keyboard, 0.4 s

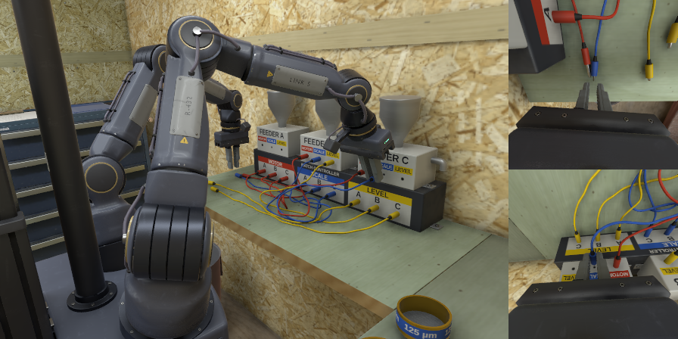R 262 275 800, 34 90 26, -61 0 79, 12. L -91 360 1232, 0 100 0, -84 -1 -54, 14. Base. Camera 1180, -1 30 96, 100 5 0

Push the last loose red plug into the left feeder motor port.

R> d9 r1 w7 x12 L> a1 f12 s1 q2 l1 x1
